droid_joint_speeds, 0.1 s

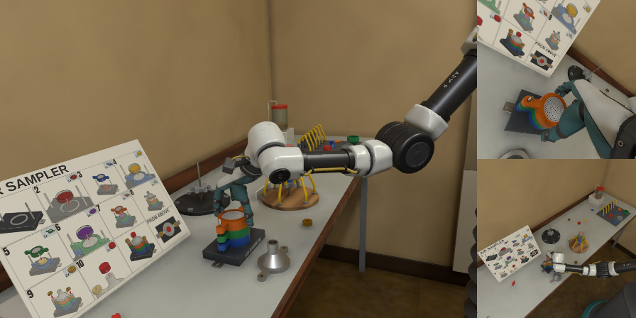R joints 35 12 62 -23 -78 60, 573 -428 88, -1 -1 -100, 43 -90 0, 88, tips 15 -4 125, 24 98 126, 6 98 126, -10 41 63, -21 39 56. Torso joints 401. Base. Camera 836 325 461, -34 -90 -28, -92 37 -7

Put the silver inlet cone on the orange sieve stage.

[0.07, -0.02, 0.36, -0.06, -0.44, -0.11, 0.09, 0.000, 0.000, 0.000, 0.000, 0.000, 0.000, 0.000, 0.000, 0.000, 0.000, 0.000, 0.000, 0.000, 0.000, 0.000, 0.000, 0.000, 0.000, 0.00]
